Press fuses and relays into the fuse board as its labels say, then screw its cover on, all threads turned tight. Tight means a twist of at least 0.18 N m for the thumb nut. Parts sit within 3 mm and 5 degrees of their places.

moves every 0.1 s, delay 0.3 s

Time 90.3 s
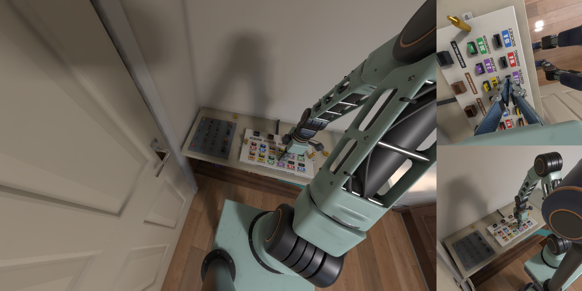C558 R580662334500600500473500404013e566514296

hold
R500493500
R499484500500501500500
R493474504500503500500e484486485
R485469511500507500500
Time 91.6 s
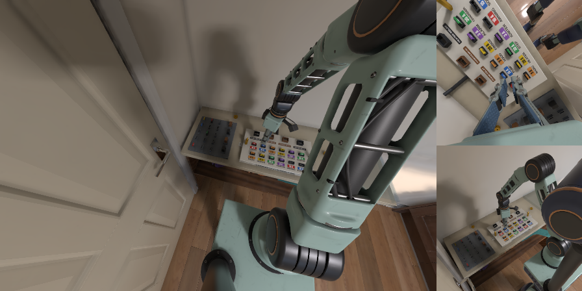C558 R551647357500600500430500429014e545512299

R444500542501528500500
R443501543501528500500
R445501543501528501500
R445501543501528501500
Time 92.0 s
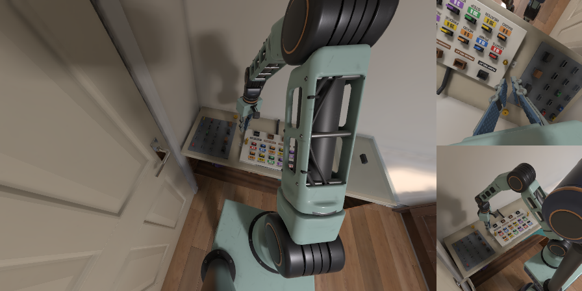C558 R526647376501600499407500464014e530521310

R448503541501527500500
R450506539501525500500
R460516532501520500500
R474524522501514501500
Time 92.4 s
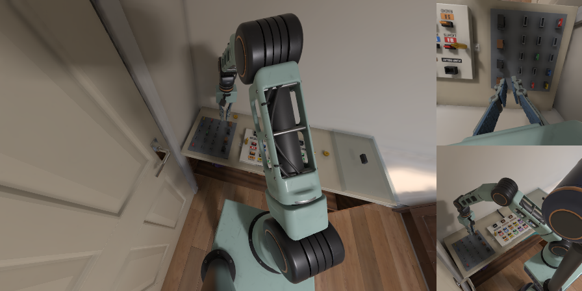C558 R503647394501600499400501504014e516536320

R487523512502508501500
R496516504
R500508501
hold
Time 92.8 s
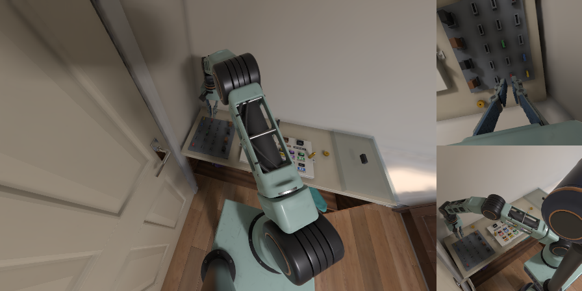C558 R490656404501600499404501526014e508552326

hold
hold
hold
hold
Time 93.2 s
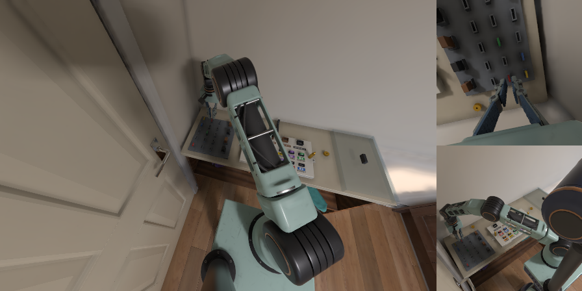C558 R490658405500600500404500527014e508553327

R500507500
R500513500
R500515500
R500511500
R500507499
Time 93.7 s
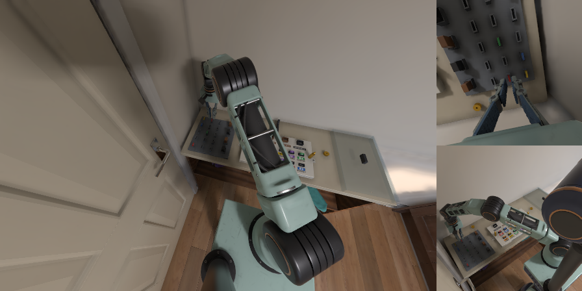C558 R490660405500600500404500526014e508554328

R500504500
hold
hold
R500499500500500500486
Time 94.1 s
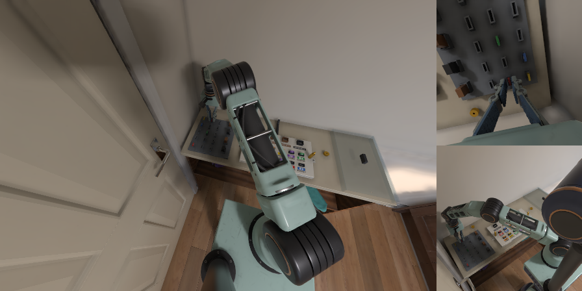C558 R490664404500600500404500526014e508556328

hold
hold
hold
hold
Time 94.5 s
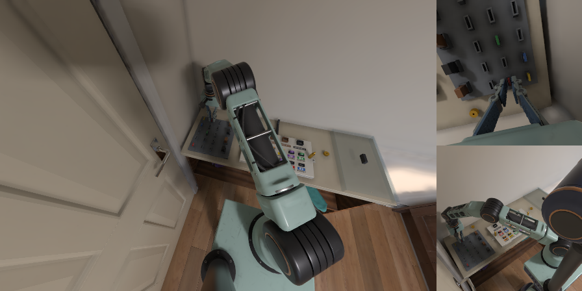C558 R490664405500600500404500526006e508556328

hold
hold
hold
R500493500
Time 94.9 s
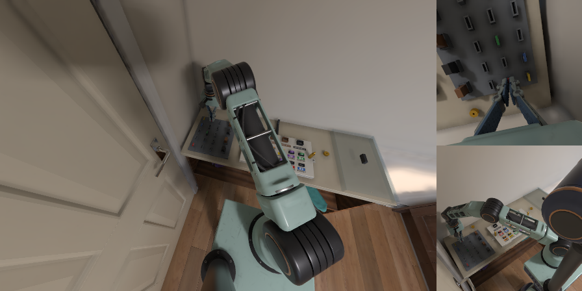C558 R490664405500600500404500526003e508556328

R501484499
R506471495500498500500e501478491
R514463490499494500500
R528461481499488500500
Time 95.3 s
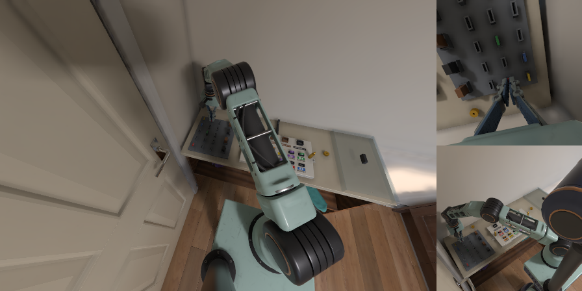C558 R490662404500600500404500526003e508554327

R541469472499482500500
R549482465500478500500
R555492460500476499500
R557498459499475499500
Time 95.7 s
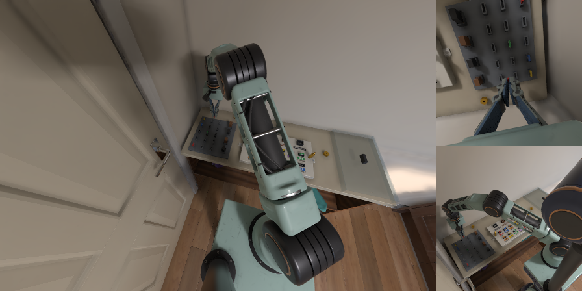C558 R499648398500600500401500514003e514536320

R557500459498475500500
R556500460499476500500
R556500460499476499500
R557500459499475499500
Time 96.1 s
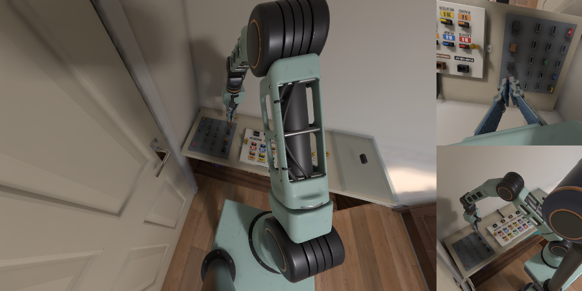C558 R522644381500600501403500478003e529521310

R556500460499475500500
R557500460499475500500
R558500459499475500500e526489478
R557500460500475499500
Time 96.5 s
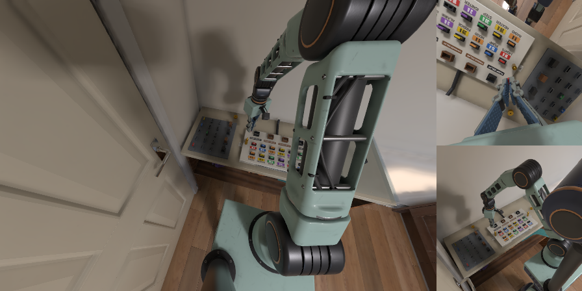C558 R546644364500600500417500444003e543512300

R556500460500475499500
R554504461499476499500
R550511465499478500500
R538521473500483500500
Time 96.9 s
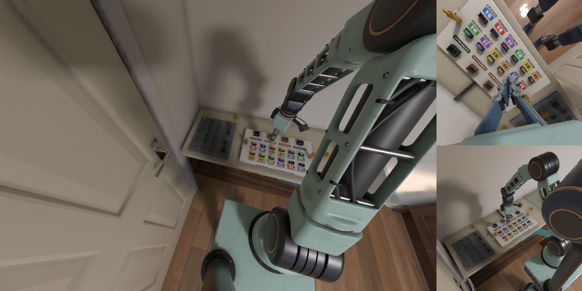C558 R571644346500600501443501418003e555508290

R527529480500488499500
R513526491500494499500
R505520497
R501510500500499499500
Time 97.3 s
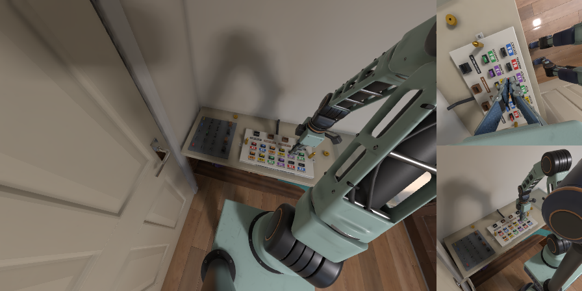C558 R590651332499600500469500405003e567510288

hold
hold
hold
hold
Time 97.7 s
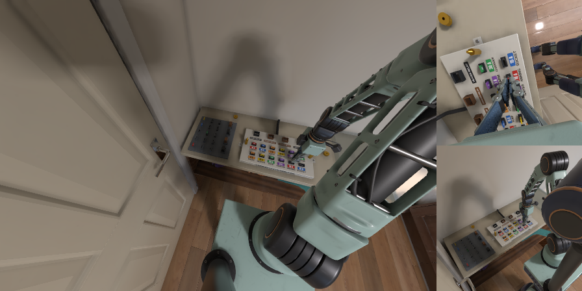C558 R592658330500600500473500404003e570513291

R499502500
R499504500
R499507500
R499509500
R499511499
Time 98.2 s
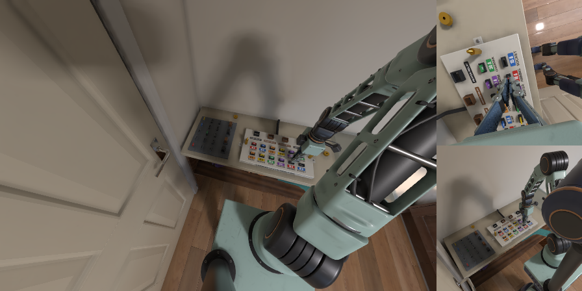C558 R592658331500600500473500404003e570513292

R499514499
R499514499
R499511499
R499507499499500501500
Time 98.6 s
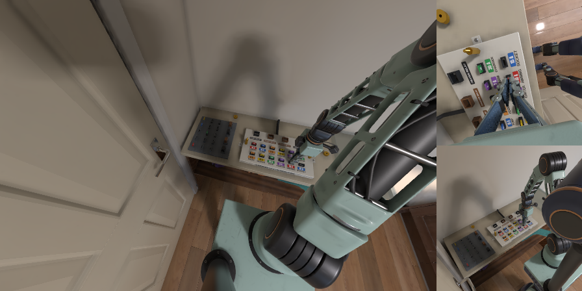C558 R592661331501600501473501404003e571515294

R499502499
R499500499
R499499499
hold
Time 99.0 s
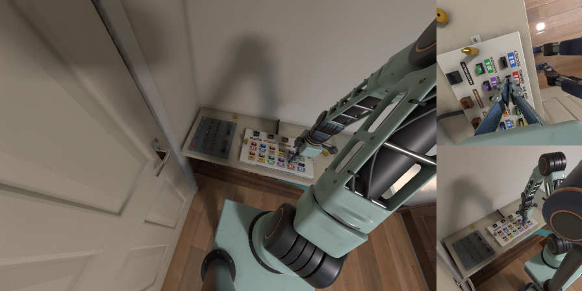C558 R592661331501600500473500404003e571515294

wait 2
R499499499500500500510
R499500499500500500508
R500500500
hold
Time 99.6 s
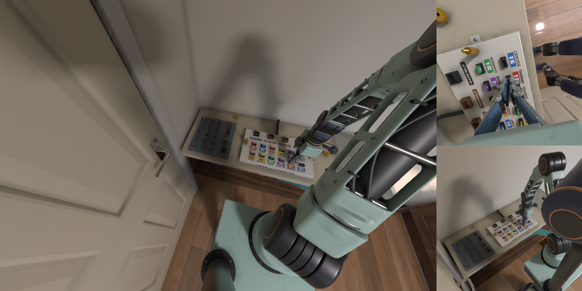C558 R592661330500600500473500404007e571515294

hold
hold
R500493500
R499484501500501500500
R492474504500503500500
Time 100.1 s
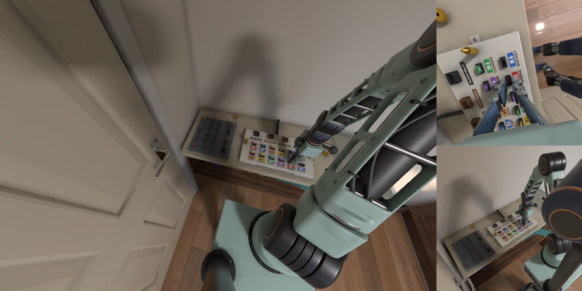C558 R592661330500600500473500404014e571515294

R482469509500506500500
R467474518500512500500
R453484527499518501500
R442492533499522501500
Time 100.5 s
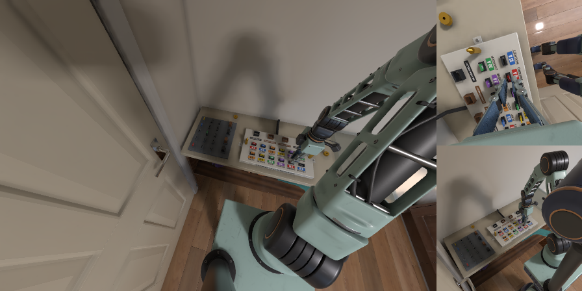C558 R590653332500600500470500405014e565510288

R437498535500524500500
R435500535500524500500
R435501535500525501500
R435501535500525501500e463510520
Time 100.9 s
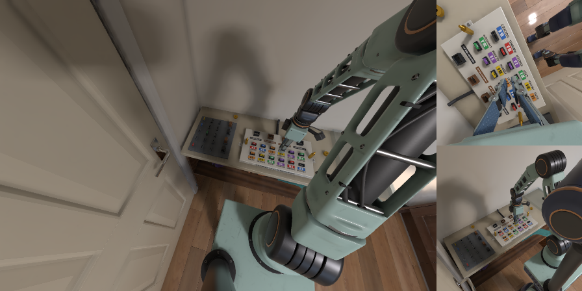C558 R569647343500600500445500416014e551509293

R436500535501525500500
R435500536501525500500
R435501535500525501500
R436501535500525501500
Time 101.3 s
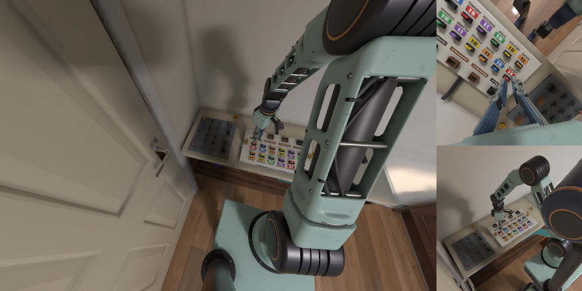C558 R541647359500600499419500442014e535513302

R436500535501525500500
R435500535501525500500
R436501535501524501500
R438503534501524501500
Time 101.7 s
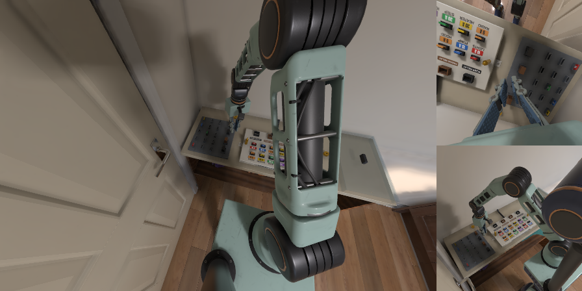C558 R513647374500600499403500476014e519523310

R441506532501523500500
R455515525501517500500
R469523517501512501500
R486522510501507501500
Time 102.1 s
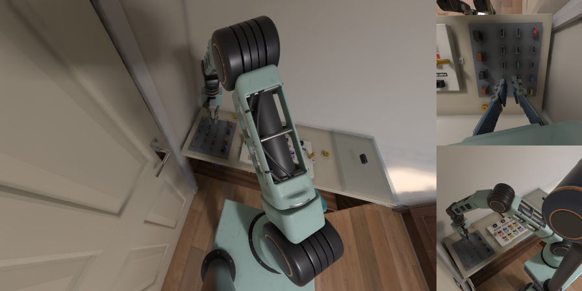C558 R486648389500600499401501512014e504538317

R495516504
R500508502
hold
hold
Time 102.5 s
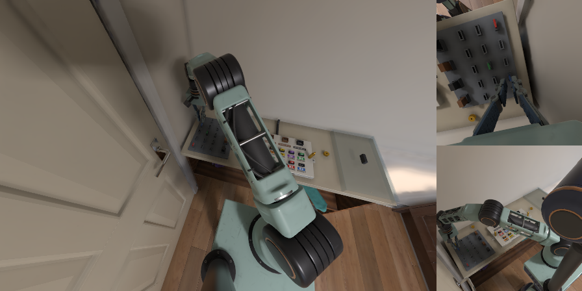C558 R474656395501600499404501527014e499550321

R501500500
hold
hold
hold
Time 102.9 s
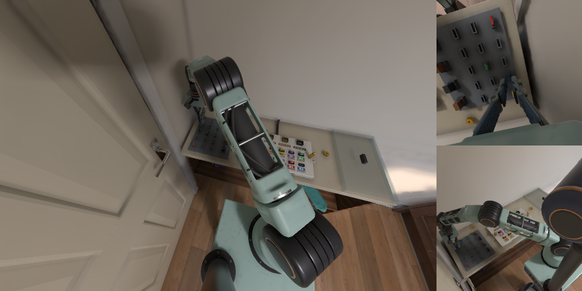C558 R474658396500600500404500527014e499550321

R501507500
R501514500
R501516500
R500513500
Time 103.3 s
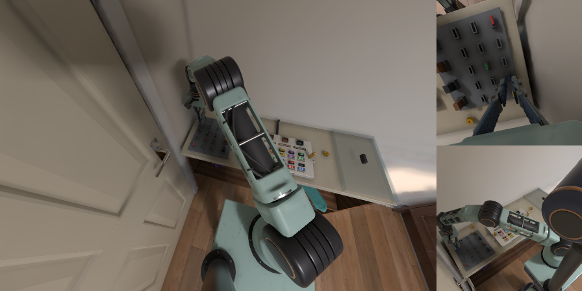C558 R474658396500600500404500527014e499550322

R500508499
R500504500
hold
hold
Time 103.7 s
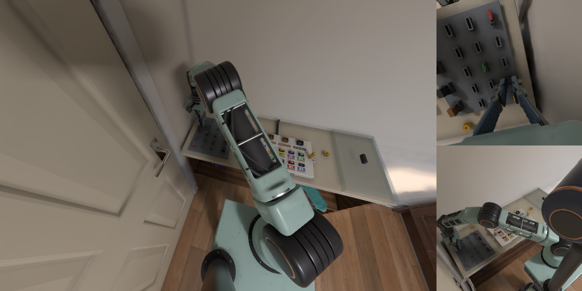C558 R475664396500600500404500527014e499553323

R500499500500500500486
hold
hold
hold
hold
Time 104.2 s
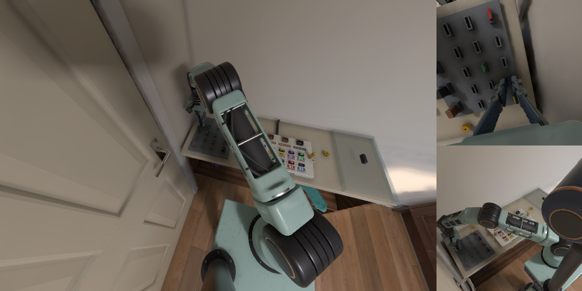C558 R475664396500600500404500527012e499553323

hold
hold
hold
hold
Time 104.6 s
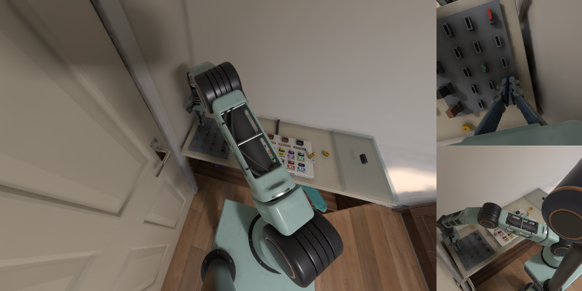C558 R475664396500600500404500527003e499553323

hold
R500493500
R501484499500499500500
R507471496500497500500
R516462491500494500500
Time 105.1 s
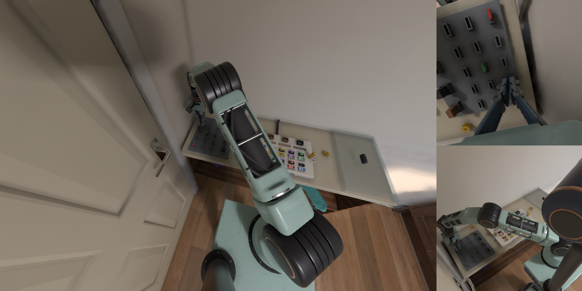C558 R475664396500600500404500527003e499553323

R532461484500489500500
R547469476500484500500e524455480
R558481471499481500500
R562492468499479499500
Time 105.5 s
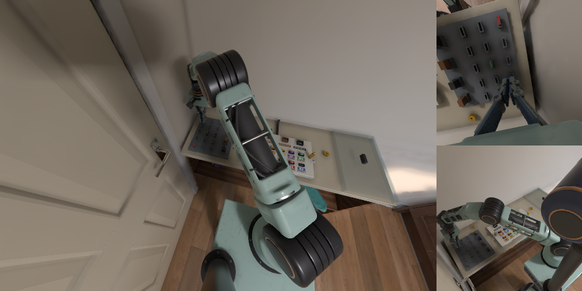C558 R479651393500600501402499520003e504539317

R563499467499478499500
R563500467499478499500
R563500467499478500500
R563500468499478500500
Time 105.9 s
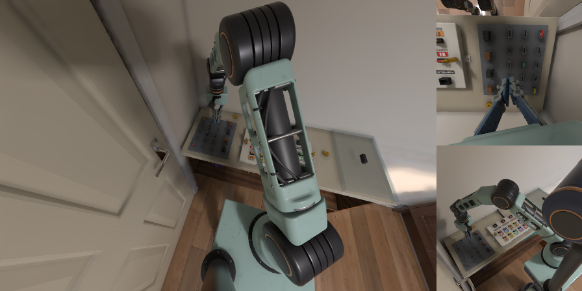C558 R504644380500600501400500491003e518522309

R564500468499479499500
R563500467500478499500
R563500467500478500500
R564499467499478500500
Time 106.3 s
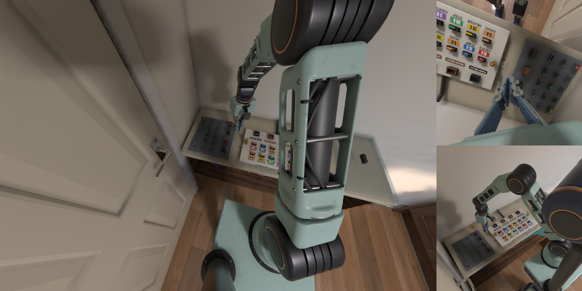C558 R532644366499600500409500459003e534513301

R565499466499478499500
R563500467500478499500e526494485
R565500466500477499500
R563501467499478499500
